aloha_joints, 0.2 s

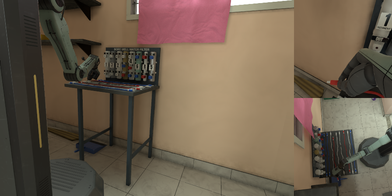R joints -11 27 87 17 -70 24, 740 234 736, 1 52 -86, 100 -3 0, 0, tips 20 50 147, 22 64 149, 8 53 83, -13 49 74. Torso joints 449. Base. Camera -565 -648 887, 95 23 -20, 24 -97 5
[-0.190, 0.466, 1.526, 0.294, -1.229, 0.417, 0.00, 0.020, 0.050, 0.147, 0.022, 0.064, 0.149, 0.008, 0.053, 0.083, -0.013, 0.049, 0.074, 0.449, 0.000, 0.000, 0.000]

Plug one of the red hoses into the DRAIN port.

[-0.205, 0.468, 1.510, 0.290, -1.212, 0.416, 0.00, 0.020, 0.050, 0.147, 0.022, 0.064, 0.149, 0.008, 0.053, 0.080, -0.013, 0.050, 0.072, 0.449, 0.000, 0.000, 0.000]
